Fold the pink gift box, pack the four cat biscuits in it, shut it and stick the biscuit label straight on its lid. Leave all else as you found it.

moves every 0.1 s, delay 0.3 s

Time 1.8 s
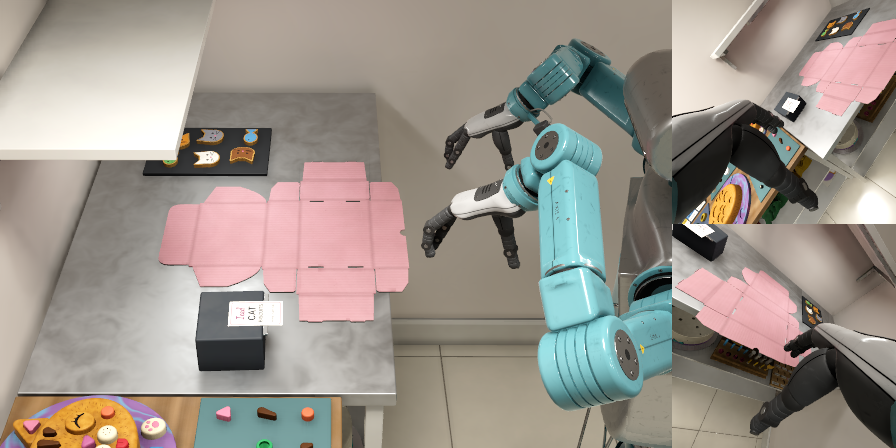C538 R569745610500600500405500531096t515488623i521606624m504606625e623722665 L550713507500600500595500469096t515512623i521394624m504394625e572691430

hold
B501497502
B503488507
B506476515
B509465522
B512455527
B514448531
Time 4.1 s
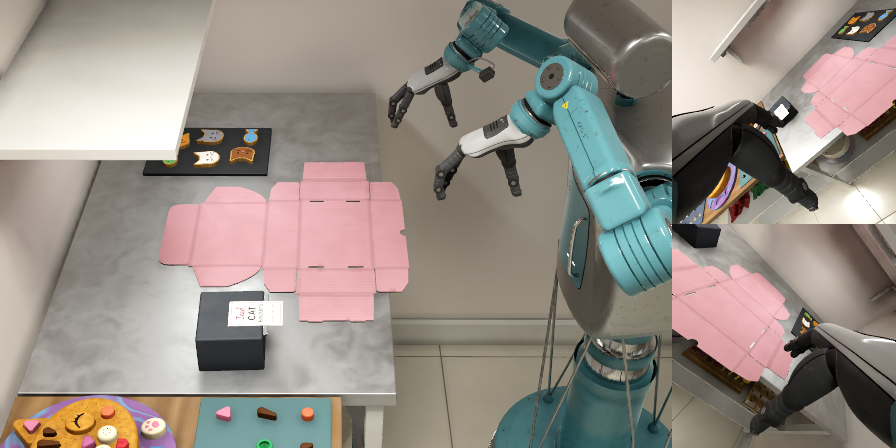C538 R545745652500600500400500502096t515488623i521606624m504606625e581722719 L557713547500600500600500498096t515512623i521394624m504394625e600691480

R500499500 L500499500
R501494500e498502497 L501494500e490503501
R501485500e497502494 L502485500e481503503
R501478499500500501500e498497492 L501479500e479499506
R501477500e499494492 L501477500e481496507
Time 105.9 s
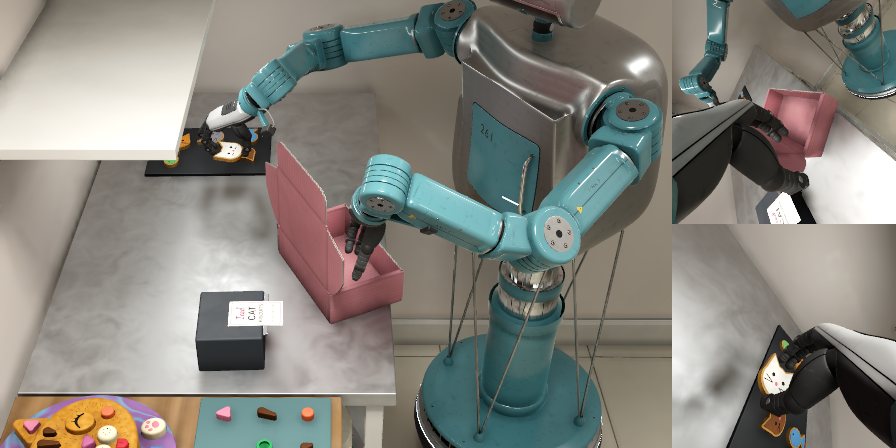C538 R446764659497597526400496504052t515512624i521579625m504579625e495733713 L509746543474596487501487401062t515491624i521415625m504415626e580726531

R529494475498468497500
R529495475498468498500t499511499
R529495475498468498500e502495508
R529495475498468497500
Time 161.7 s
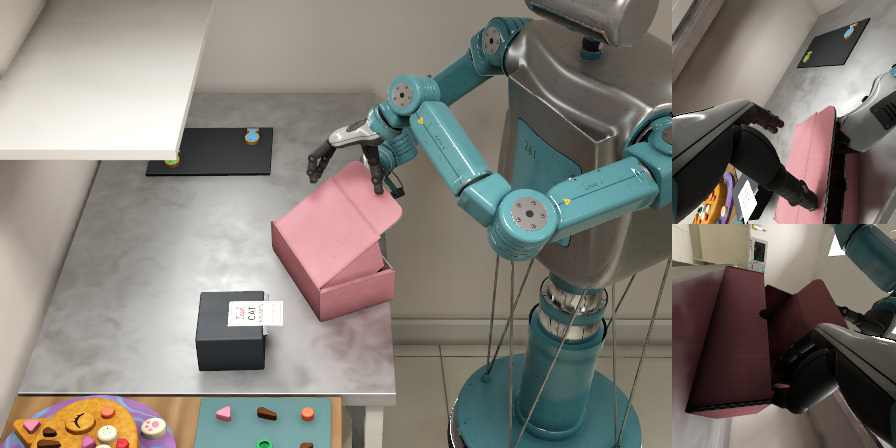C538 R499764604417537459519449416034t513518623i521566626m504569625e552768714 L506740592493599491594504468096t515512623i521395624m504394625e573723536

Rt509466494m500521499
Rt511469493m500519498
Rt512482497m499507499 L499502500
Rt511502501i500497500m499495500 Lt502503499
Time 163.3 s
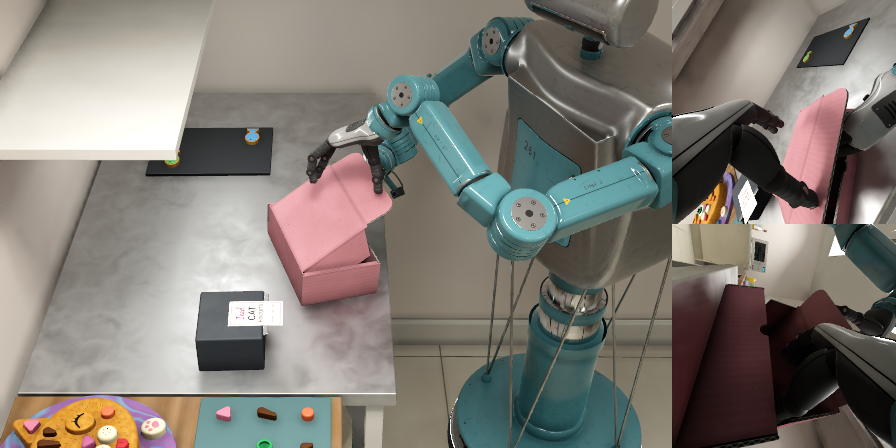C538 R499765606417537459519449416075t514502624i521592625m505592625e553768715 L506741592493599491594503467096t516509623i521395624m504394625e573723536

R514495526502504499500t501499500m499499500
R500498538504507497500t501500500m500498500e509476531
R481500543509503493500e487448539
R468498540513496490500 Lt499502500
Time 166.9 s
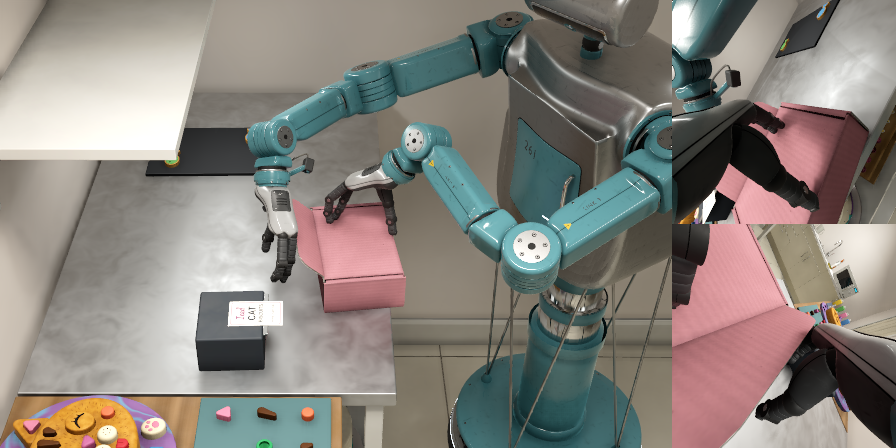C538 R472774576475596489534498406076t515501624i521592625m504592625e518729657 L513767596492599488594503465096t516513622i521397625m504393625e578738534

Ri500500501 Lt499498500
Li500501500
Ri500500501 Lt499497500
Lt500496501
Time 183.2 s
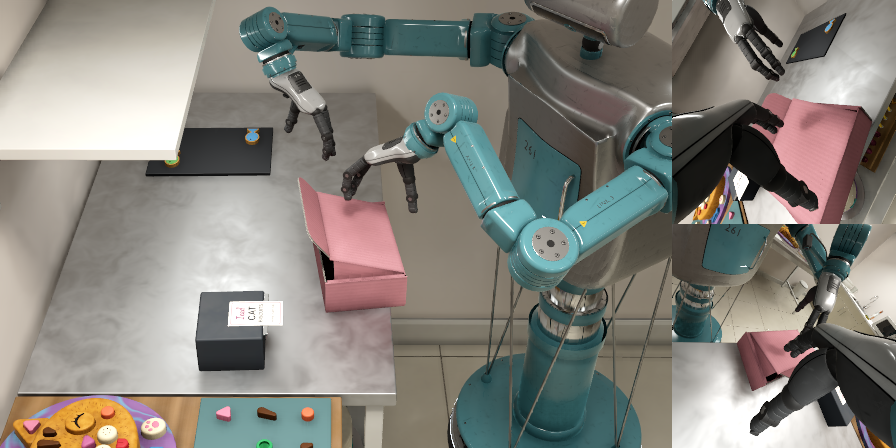C538 R488739625500600500568500427096t515488623i521605624m504606625e514716687 L524745581492599489592503462096t515512623i521394624m504394625e586729519

R533505455500497500500e498504477 L521501442504508496500
R533509454500497500500e499506474 L519501446503508497500
R530513455500497499500e501507472 L517501451503507497500
R524520459e502510473 L513501463502505497500
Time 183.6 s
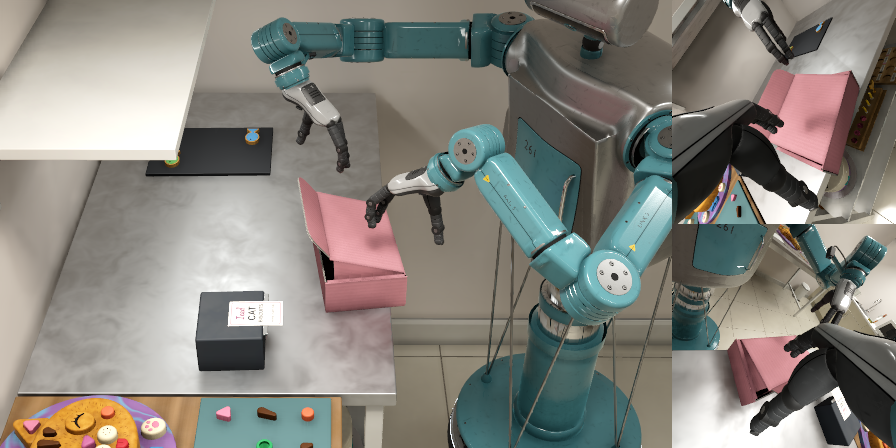C538 R500741609500600500571500430096t515488623i521605624m504606625e514717680 L535745554497600496587501451096t515512623i521394624m504394625e606731504

R517526464499499500500e503512476 L508501476501503498500
R510524474 L504501489501502499500
R506517483 L501500496
R503508492
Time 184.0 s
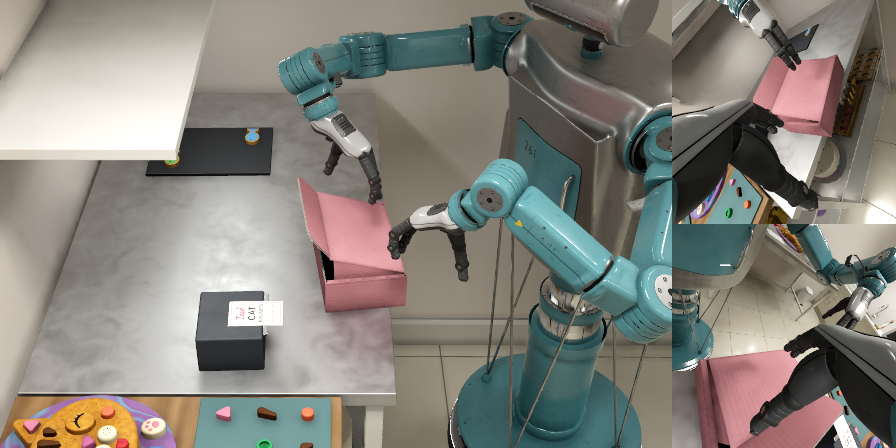C538 R511749591500600500574500432096t515488623i521605624m504606625e514721668 L541746537500600500583500444096t515512623i521394624m504394625e618731499

R501503497
hold
hold
hold
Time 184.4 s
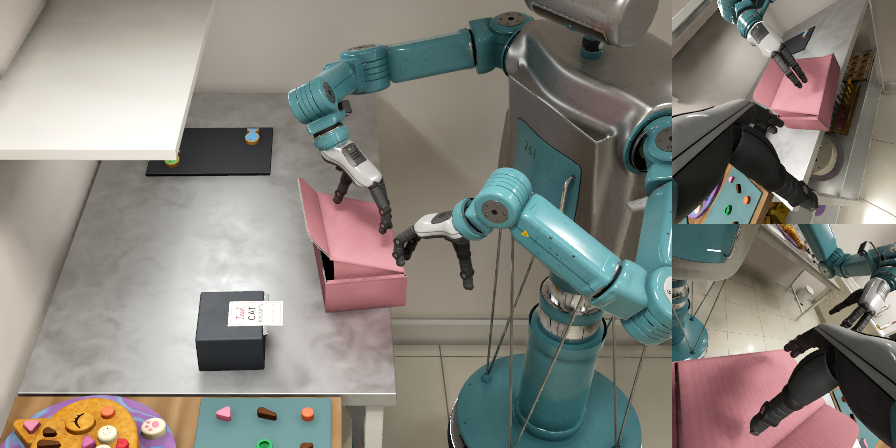C538 R513754586500600500574500432096t515488623i521605624m504606625e515723664 L541746536500600500582500443096t515512623i521394624m504394625e618731498

hold
R499500501
hold
hold
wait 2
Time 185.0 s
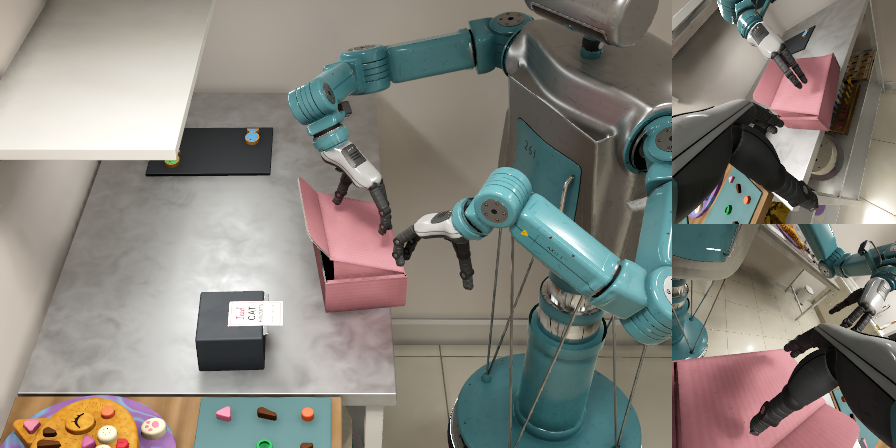C538 R512754587500600500574500432096t515488623i521605624m504606625e515723665 L541746536500600500582500443096t515512623i521394624m504394625e618731498

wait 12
Ri500501500
Rt500496498i500506497m500503498
Rt499488494i500515492m500510494
Rt499482490i500521487m500516490
Rt500481486i500520485m500517488
Rt499487490i500514488m500511492
Rt501494494i500507492m500509493
Rt501497497i500503496
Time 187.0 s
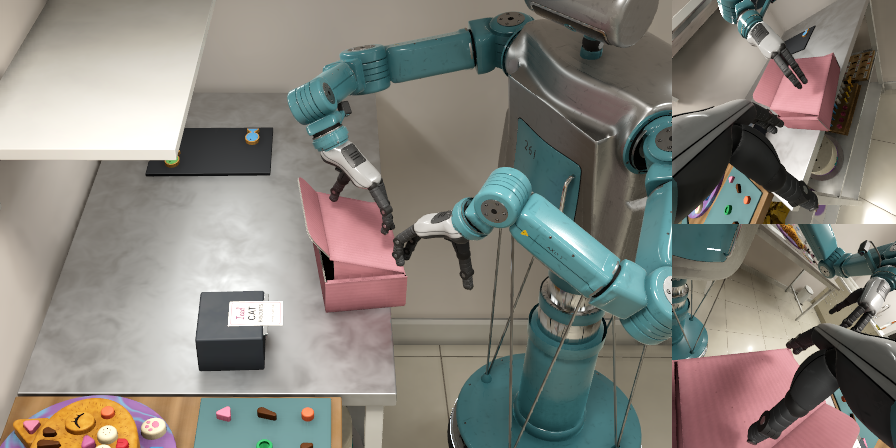C538 R512754587500600500574500432096t515474616i521620618m504619618e515723665 L541746536500600500582500443096t515512623i521394624m504394625e618731498

hold
Rt500499498
hold
Rm500500499
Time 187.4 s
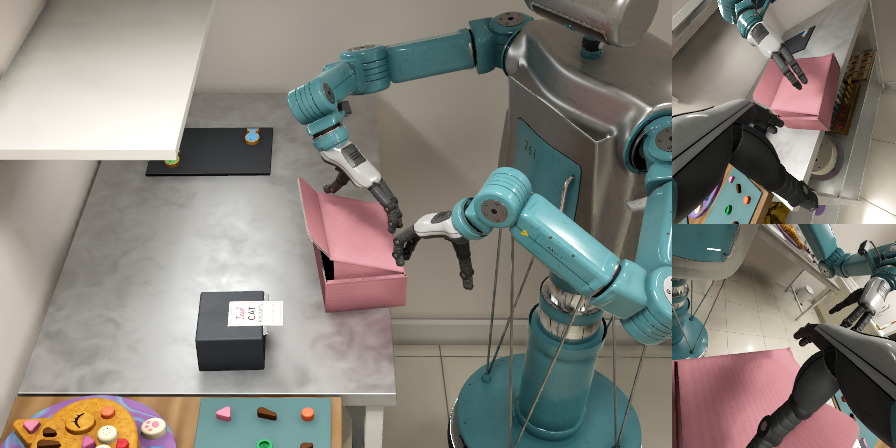C538 R512754587500600500574500432096t516464607i521630607m504630609e515723665 L541746536500600500582500443096t515512623i521394624m504394625e618731498

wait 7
R499507500
R499515499
R498521499
R497522499
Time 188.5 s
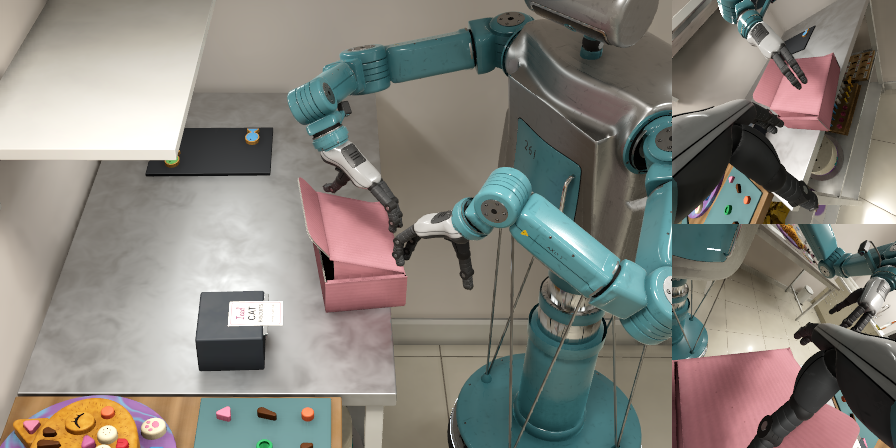C538 R512755587500600500574500432096t515464606i521630607m504630608e515723665 L541745536500600500582500443096t515512623i521394624m504394625e618731498

R496522500
R496521500
R497519500
R498515500
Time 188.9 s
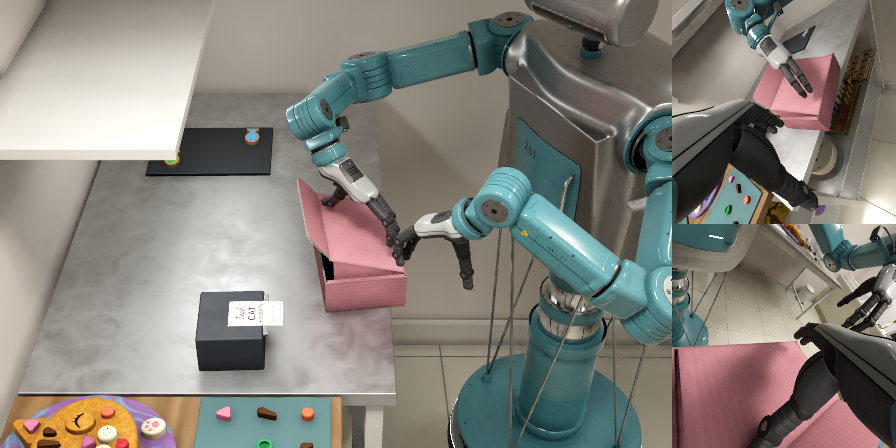C538 R511764586500600500574500432096t515463606i521630607m504630608e516728665 L541745536500600500582500443096t515512623i521394624m504394625e618731498

R499511500
R500508500
R500506500t500501501
R500506500m500500501
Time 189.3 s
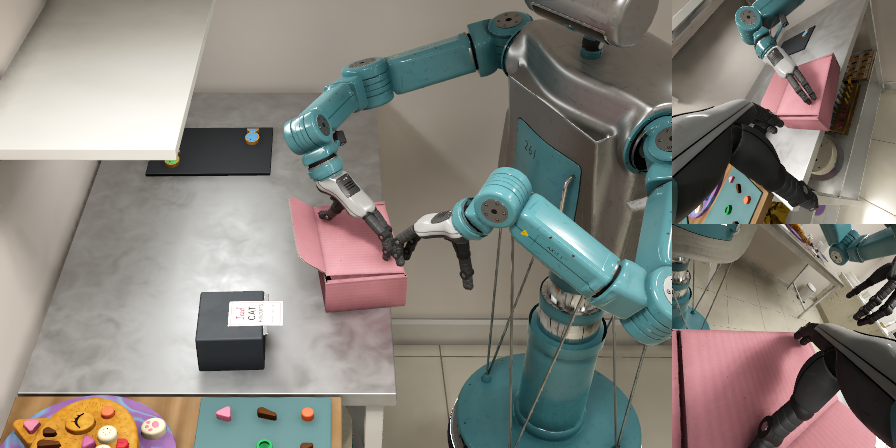C538 R510770586500600500574500432096t515463606i521630607m504630608e517731664 L541746536500600500582500443096t515512623i521394624m504394625e618731498

R499505500501503500500t501501501
R497505500501507500500
R494505499501513500500m499499502e498499510
R492504500501518500500m498497502e498499514
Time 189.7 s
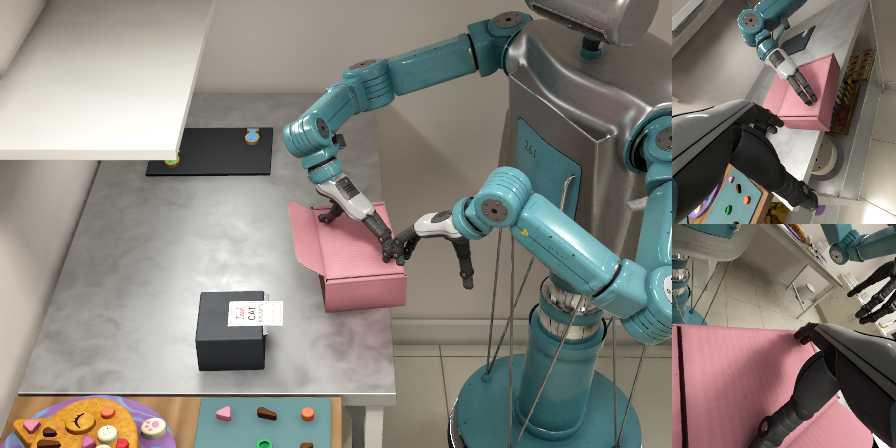C538 R510771586500600499573499431096t515463606i521630607m505632607e517732665 L541745537500600500582500443096t515512623i521394624m504394625e618731498

R490504501501523500500m498496503
R488504501501526500500t503501501m498495503
R488505500501528500500t503501501
R488505500501528500500t503501501m497494503
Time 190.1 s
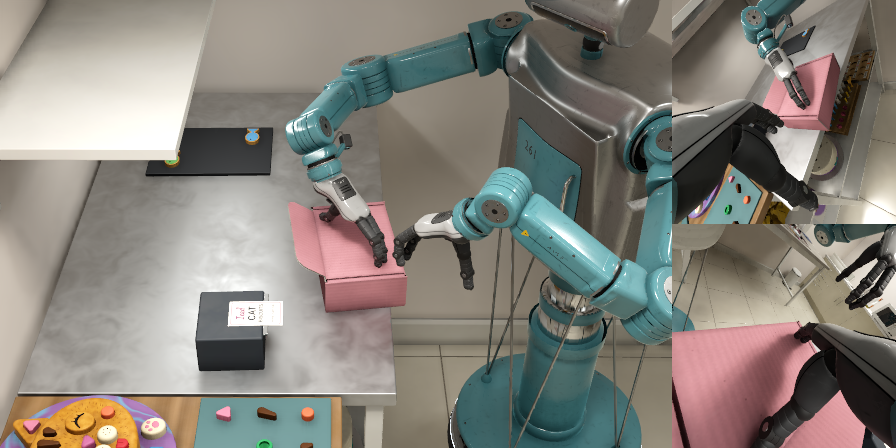C538 R507771586500600499555500416096t514464606i521630607m505633607e516731670 L541745536500600500582500443096t515512623i521394624m504394625e618731498

R488505501501528500500m497494504
R487505501501528500500t503501501m497493504
R488505501501526499500m497493504
R490505501501523499500
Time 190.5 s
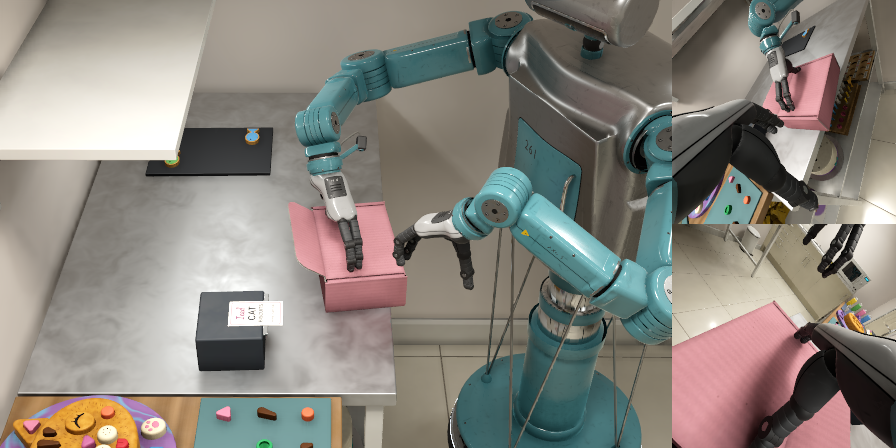C538 R502771585500600499514499401096t515463606i521630607m505633607e516732676 L541745537500600500582500443096t515512623i521394624m504394625e618731498

R493505501501519500500m497493504
R495505501502513500500t503501502m497493504
R496505501502508499500
Re499497500
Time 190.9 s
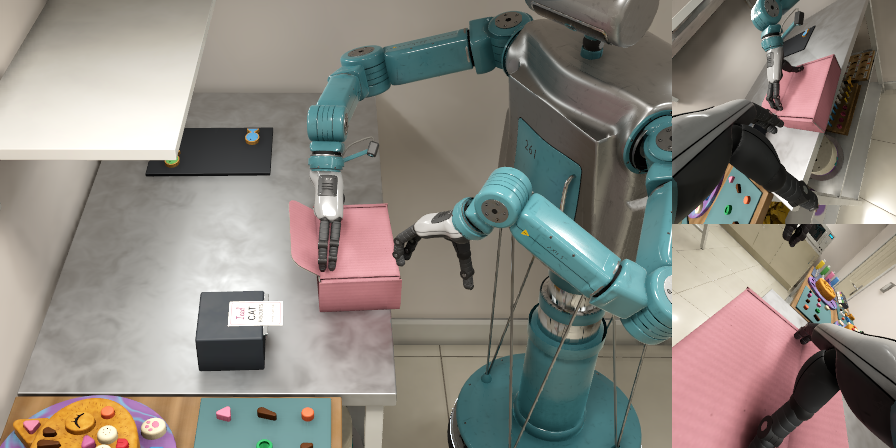C538 R499771585500600498488498401096t515463606i521630607m505631607e516732679 L541745537500600500582500443096t515512623i521394624m504394625e618731498

hold
Rt501501501m497494504
hold
Rt501501500
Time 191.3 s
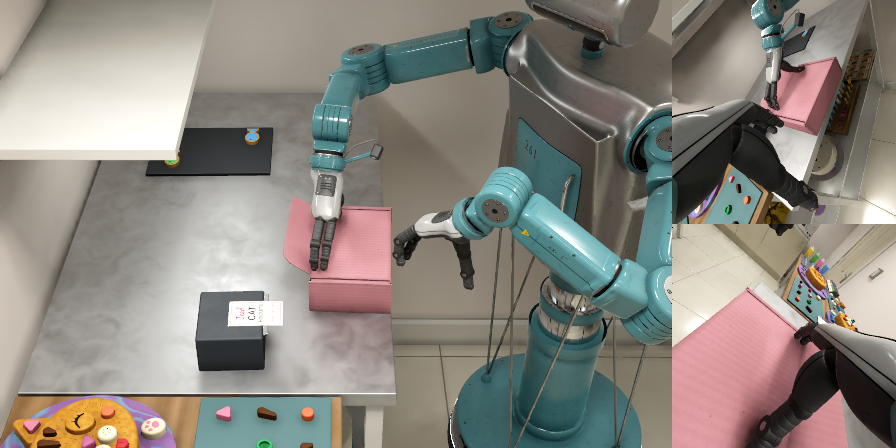C538 R498771585500600499482499402096t516463607i521630607m504630608e516730679 L541745537500600500582500443096t515512623i521394624m504394625e618731498

hold
Rt501501500
hold
Rt500502501
hold
hold
hold
R499506502502501499500m497494503
Rt500501502
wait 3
Rm498494503
Rt500502501
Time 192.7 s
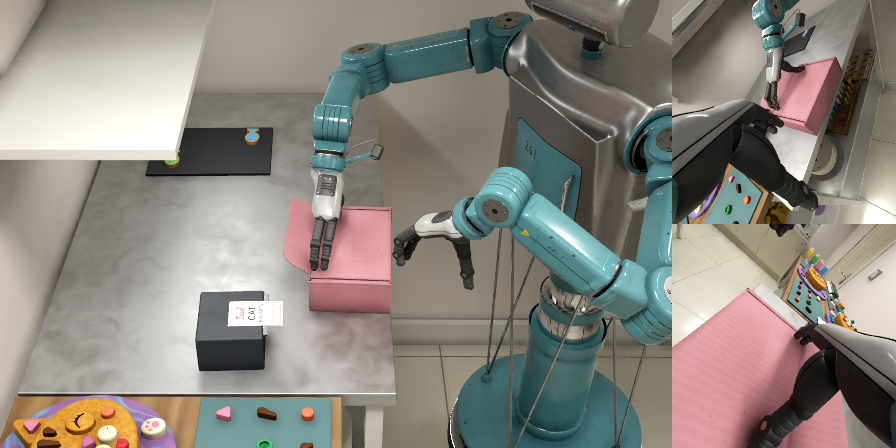C538 R498771585499600498482498402096t515464606i521630607m504630608e516731679 L541745537500600500582500443096t515512623i521394624m504394625e618731498

hold
hold
hold
Rt499502502m499495503
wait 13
Rt500502502
Rm499494503
hold
hold
hold
hold
hold
hold
hold
Rm498494503
hold
hold
hold
hold
Rt499502501
hold
hold
hold
Rm499494504
Rt500502502
hold
hold
hold
hold
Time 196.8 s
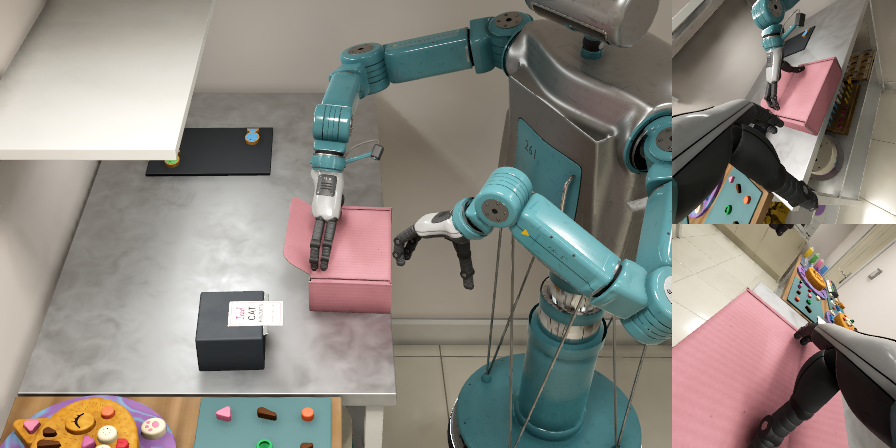C538 R498771585499600498482498402096t515464606i521630607m504630608e516731679 L541745537500600500582500443096t515512623i521394624m504394625e618731498

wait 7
Rm498494503
hold
hold
hold
R500498501t500504504i500496504m499494505 Lt500491502i500508502m500504500
R501489501t500509508i500491508m500490508 Lt500485502i500514502m500509500
R504475501t500512509i500487510m500488510 Lt500484501i500516501m500512500
R508464502t500510508i500486510m501488509 Lt500488500i500511500m500512500
R509462506t500507505i500486509m500488508 Lt500490500i500510500m500512500
R507465513499499500500t500505503i500487507m500487507 Lt500488500i500511500m500512500
R504476527497498499500t500504502i500486505m500488504 Lt500487500i500511500m500512500
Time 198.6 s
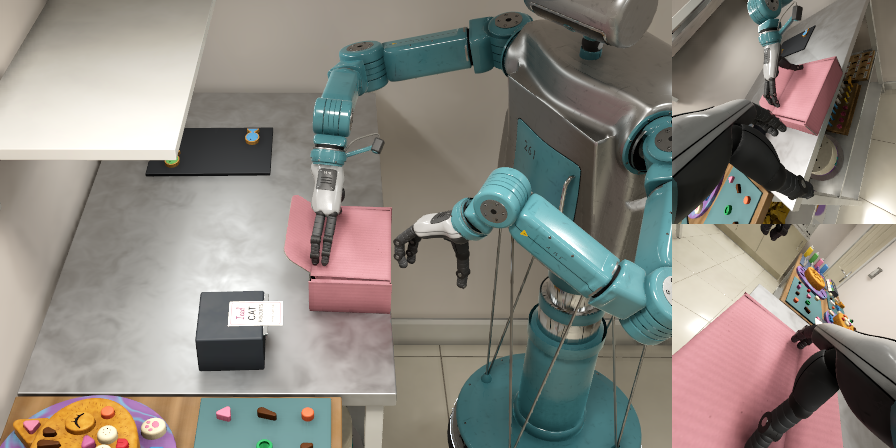C538 R499764585500600499481499402096t515473614i521619616m504620617e515726679 L541745536500600500582500443075t515497625i521410626m504404625e618731498

R501488541494496499500t500504502i500487503m500488502 Lt500489500i500511500m500512500
R500496548492495499500t500507504m500489501e512503553 Lt500491500i500512500m500512500
R499500549492494499500t500508504i500491500m500488500 Lt500491500i500506500m500512500
R499502549492494499500t500512504i500489500m500488500 Lt500497500i500506500m500505500
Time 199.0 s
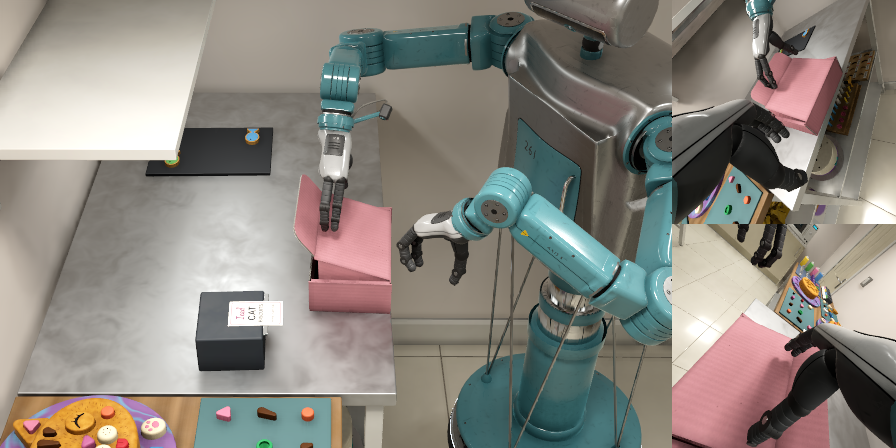C538 R502751594500600496483496401096t515481619i521602625m504604625e515723691 L541746536500600500582500443047t515483625i521422626m504419625e618731498

R499502549492494499500t500513502i500489500m500488500 L500502502500498501500t500496500m500505500
R497503549491493498500i500488500m500488500 L500509512501491503500t500498499i500504499m500501499
R494505547489492498500t500510500i500489500m500488500 L500518524502483506500t501491498i500507498m500504499
R486510537485489498500t500512500i500489500m500488500 L501524531503478509500t500499500i500500499m500501500
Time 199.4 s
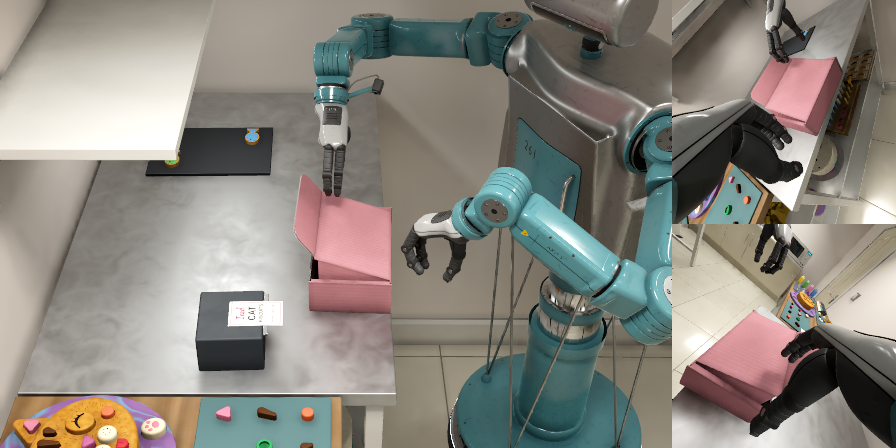C538 R501751617502598483493483402078t515494624i521587626m504588625e524725714 L541746537499600500583501444028t515475625i521433626m504431625e619731498

R479515525482487498500t500512500i500488500m500488500 L501526535503476510500i500498501
R473519511480486498500t500511500i500488500m500488500 L500528535504478510500
R471520499479485499500t500511500i500494500m500495500 L499529534504480509500
R472523488480486499500t500511500i500495500m500496500 L499530528503486506500
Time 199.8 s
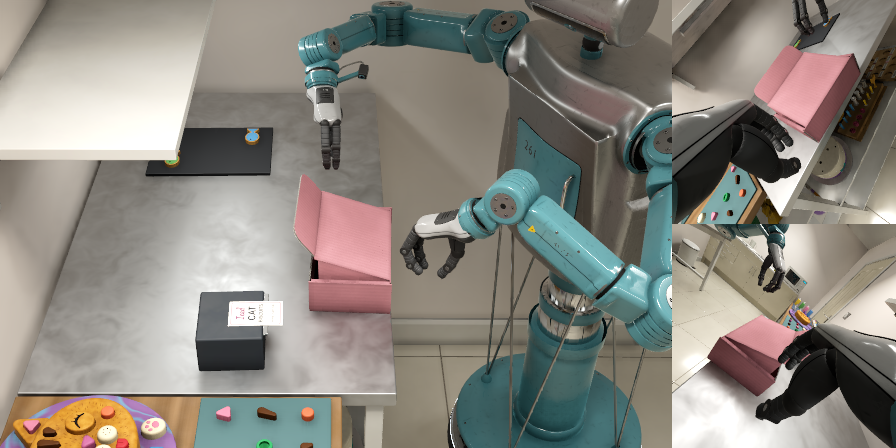C538 R497754632508594466504466406054t515506624i521575626m504574625e533729725 L541753547489599502594510467020t516471624i521436624m504434625e622738500

R474525479482487499500t500511500e479526445 L498530522501493503500
R482524472486490500500t500512500e481517445 L498525515
R489522468491494500500t501507499i500494499m500496499 L498518510
R494517473496497500500t500501500i501500500m500499500 L500510505500500501500
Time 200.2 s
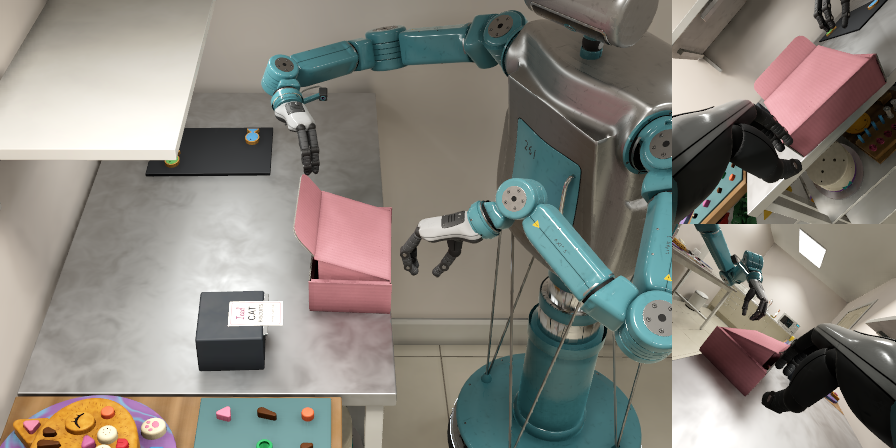C538 R486762629521579442520439424032t515519625i521565626m504566625e526741708 L540766561478598502597522491024t515472624i521434626m504434625e620751506

R497511481498498500500t500501500i500501500
R498505490t500502500i500503500 L500501500500500500500
R499502497t500503500m500501500
hold
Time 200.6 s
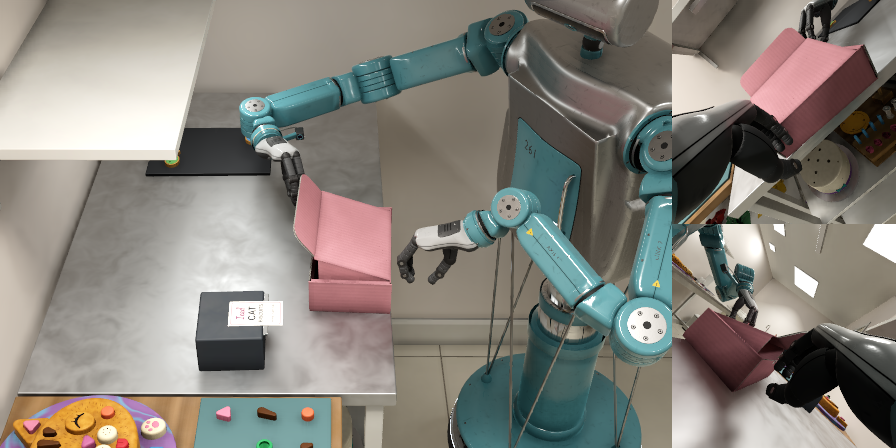C538 R482770616527571435526429435022t515526624i521563625m504563625e522745690 L540773564477597502597523492024t515472624i521434626m504434625e620754509

hold
R506508491 L496503499
R511516483 L492507498
R511515483 L491506499
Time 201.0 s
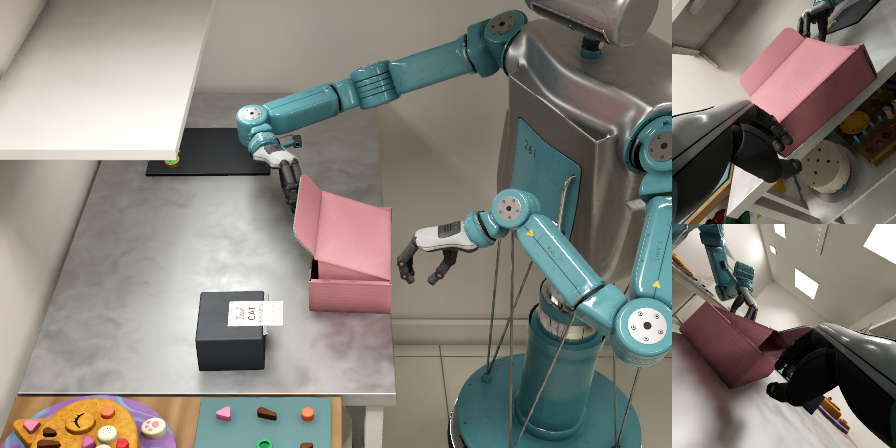C538 R481771616527571435527429435020t515529624i521564625m504564625e522745689 L540773565478597502597523492024t515472624i521434626m504434625e620754509

R509510489 L490502500500501500500
R508505498500501500500 L487500497500502501500
R507502507500503500500 L483500493500504502500
R507500512500503500500 L479500490500505503500
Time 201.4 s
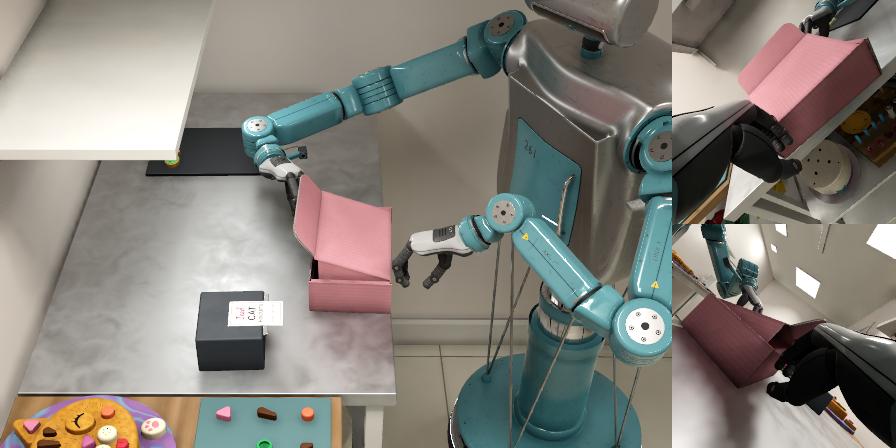C538 R486777609527571435527429434020t515529624i521564625m504564625e524749688 L536775564478597502597522491024t515472624i521434626m504434625e618755510

R508500513500503500500 L477500489500506503500
R509500512499504500500 L475501491500506503500
R511500512499504500500e510500526 L474501492500507503500
R512500512500503500500 L473500495500507504500
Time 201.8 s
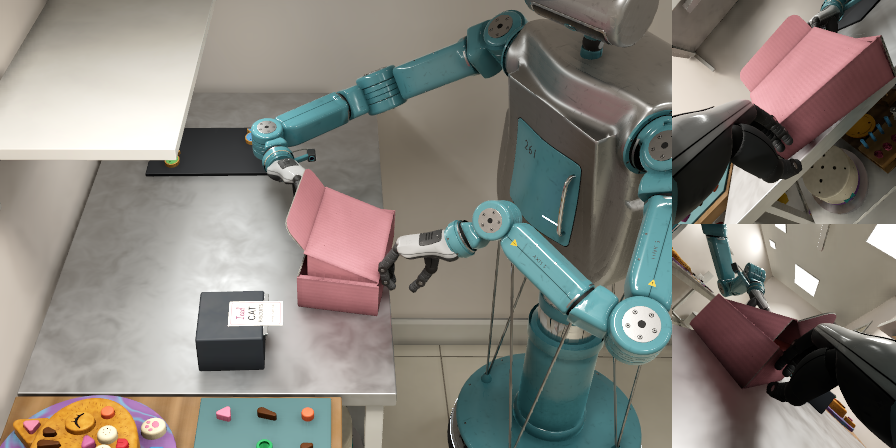C538 R488777613525571434524430433020t515529624i521564625m504564625e527751697 L529775561475597503596525486023t515473624i521434626m504434625e617753509

R513500511500503500500 L473500496500506504500
R513500510500504500500 L473501499500506503500
R512501508500504500500 L475501500500506503500
R511500507500503500500 L478501502500506503500
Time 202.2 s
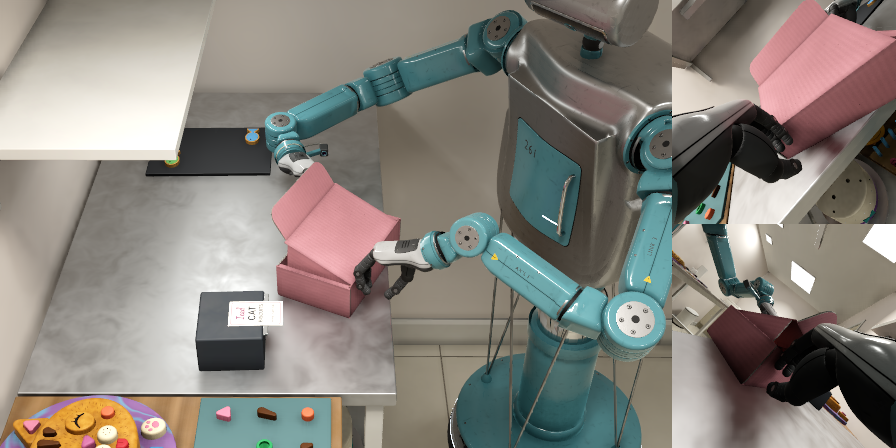C538 R494777618520571432520429432020t515529624i521564625m504564625e531751708 L516775558470595506592530475023t515473624i521434626m504434625e612751510

R510500505500503499500 L481501502499506502500
R506500503 L489500502
R502500501
hold
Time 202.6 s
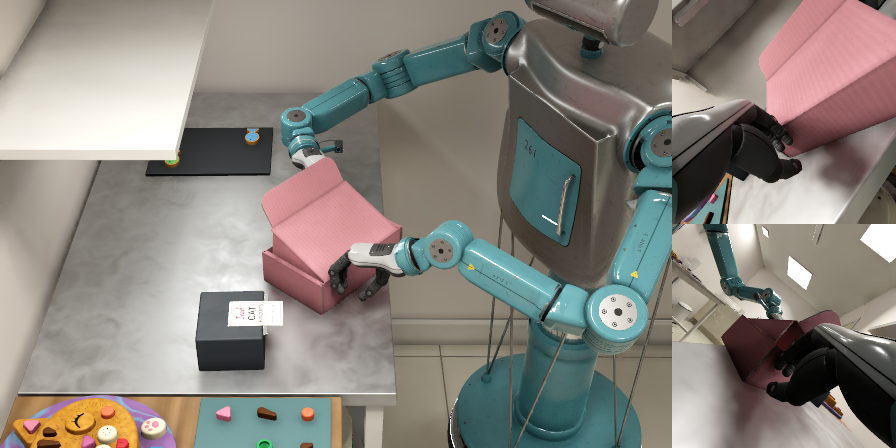C538 R498777621517571432517430431020t515529624i521564625m504564625e536751715 L507775558468594508589533468023t515473624i521434626m504434625e606749512

hold
hold
R507500496500502501500 L494500497499503501500
R514500492500503501500 L488500494498506502500
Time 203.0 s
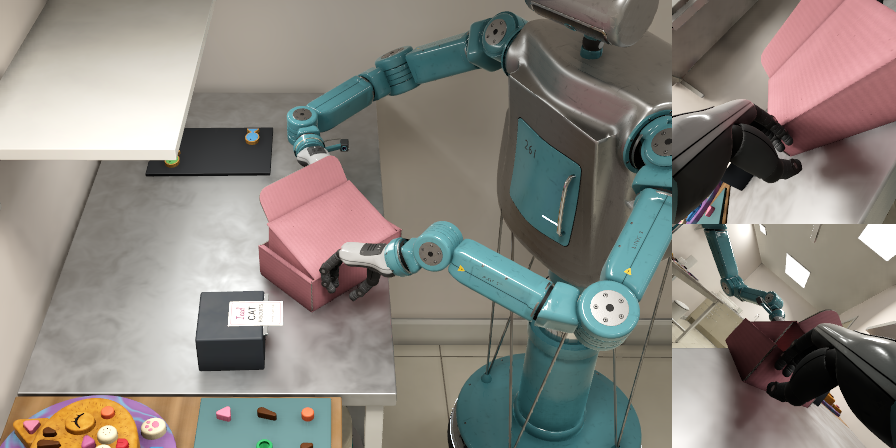C538 R499777622516571431516429431020t515529624i521564625m504564625e537751716 L505775558467594508588533466024t515473624i521434626m504434625e605749513

R520500491500505500500 L485500494498508502500
R523500490500506499500 L482501496497509502500
R525500487500506500500 L480500499496510503500
R524500485500507500500 L479500500495511503500
